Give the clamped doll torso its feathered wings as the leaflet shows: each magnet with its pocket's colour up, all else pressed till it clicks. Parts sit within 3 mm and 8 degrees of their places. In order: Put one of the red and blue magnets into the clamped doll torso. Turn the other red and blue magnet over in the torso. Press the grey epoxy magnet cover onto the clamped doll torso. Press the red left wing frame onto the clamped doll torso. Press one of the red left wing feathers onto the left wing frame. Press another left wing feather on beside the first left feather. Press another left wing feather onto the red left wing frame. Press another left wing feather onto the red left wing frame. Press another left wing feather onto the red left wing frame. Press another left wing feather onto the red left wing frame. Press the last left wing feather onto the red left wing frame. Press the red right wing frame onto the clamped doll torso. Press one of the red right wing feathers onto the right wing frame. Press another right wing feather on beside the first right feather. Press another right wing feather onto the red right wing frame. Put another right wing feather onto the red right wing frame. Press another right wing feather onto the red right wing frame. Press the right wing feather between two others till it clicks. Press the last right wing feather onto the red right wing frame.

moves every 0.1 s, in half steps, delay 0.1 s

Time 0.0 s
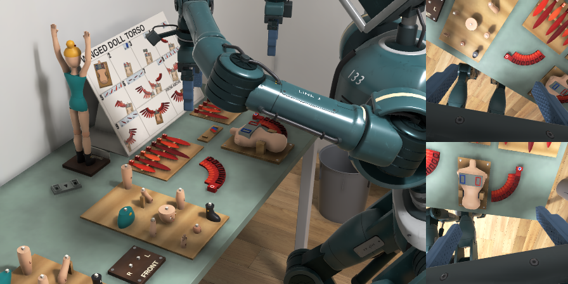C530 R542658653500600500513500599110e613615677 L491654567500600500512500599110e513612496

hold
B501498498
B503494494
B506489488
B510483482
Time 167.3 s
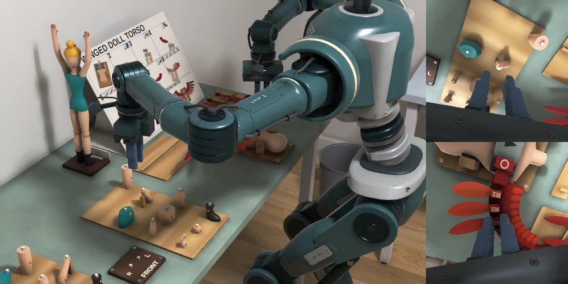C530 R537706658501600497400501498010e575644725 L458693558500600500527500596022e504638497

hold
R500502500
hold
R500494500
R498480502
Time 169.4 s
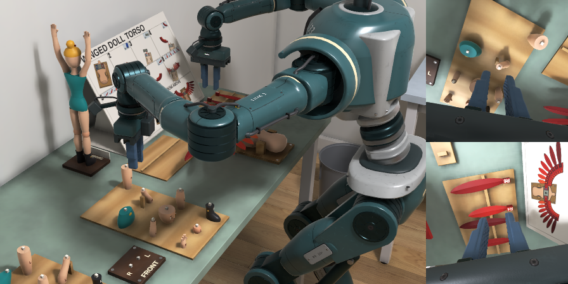C530 R499708690501600499410501543025e567643720 L459693557500600500527500596022e504637497

R485542512500504502500e491522491
R493534505e495514495
R498522500500502500500
R498508500
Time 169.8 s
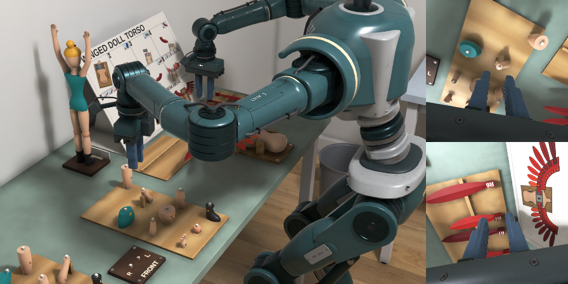C530 R496718693500600500411500546025e565648718 L459693557500600500527500596022e504638497

hold
R500500500
hold
R502504502
R503510504
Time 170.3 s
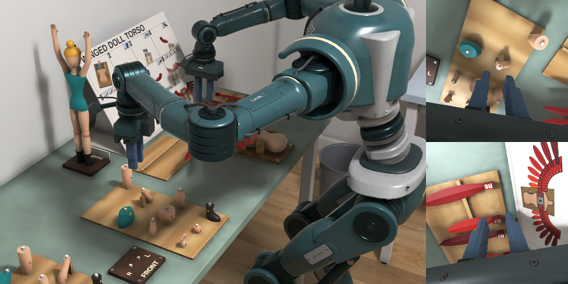C530 R496719693500600500412500547025e565648718 L459693557500600500527500596022e504638497

R503514506
R503516504
R502512502
hold
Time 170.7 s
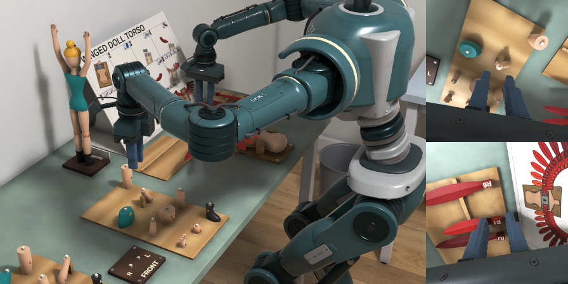C530 R496722694500600500412501547025e565650718 L459693558500600500527500596022e504638497

hold
hold
R500500500502500500497
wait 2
R500500500500500500497
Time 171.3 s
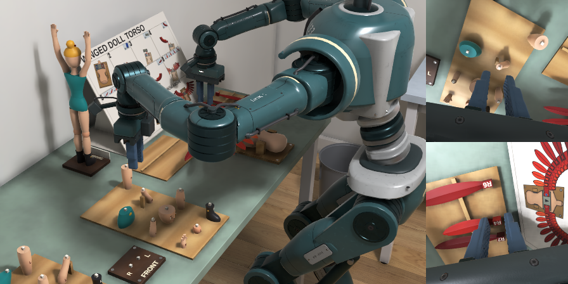C530 R497722694500600500412500547022e565650718 L459693557500600500527500596022e504638497

hold
R498500500500500500497
hold
R500500500498500500497
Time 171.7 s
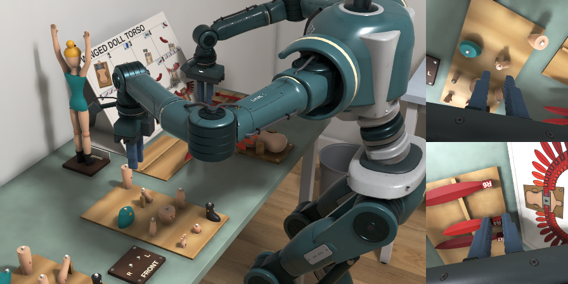C530 R496722694500600500412500547016e565650718 L459693557500600500527500596022e504638497

hold
R500500500500500500497
hold
R500500500500500500497
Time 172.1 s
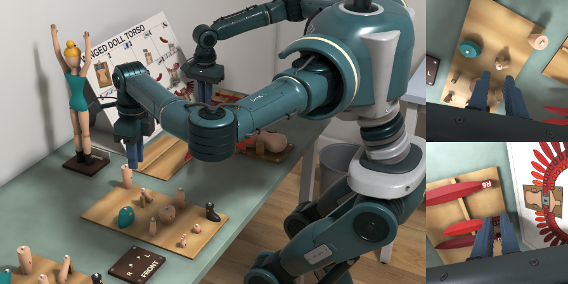C530 R496722694500600500412500547011e565650718 L459693558500600500527500596022e504638497

hold
hold
R500490500
R502476500
R505460495500498500500
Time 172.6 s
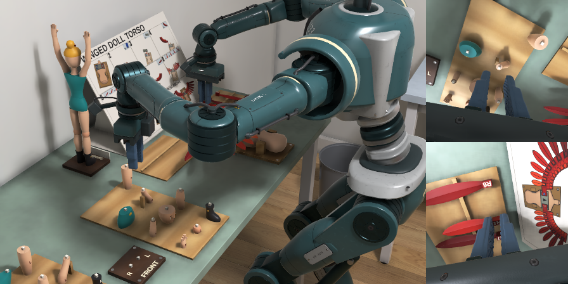C530 R496721694500600500412500547011e565650718 L459693558500600500527500596022e504638497

R513452490500494500500
R522444483500490500500
R530436480500486500500
R533442475502482500500
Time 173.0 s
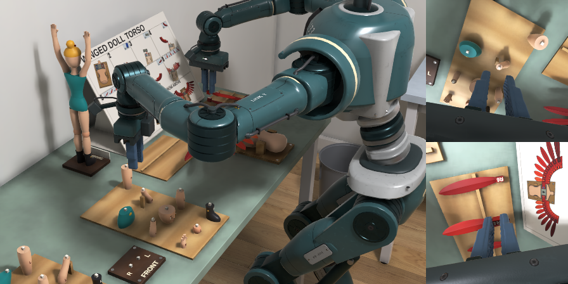C530 R500709691500600500409500542011e568645720 L459693558500600500527500596022e504638497

R538456471500480498500e513472510
R544472466500478498500
R551488463500474500500
R559498456500470500500
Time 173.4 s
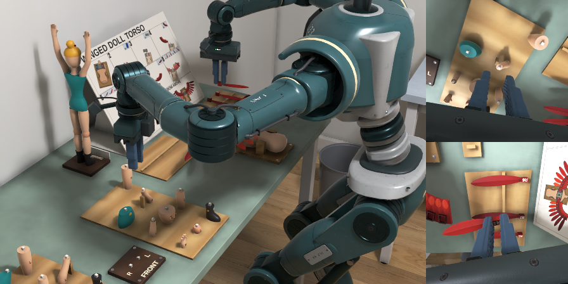C530 R509701684500600500404500526011e572640723 L459693557500600500527500596022e504638497

R566500451500468498500
R568502450500466498500
R562502453500468500500
R557502456500470498500e507494505
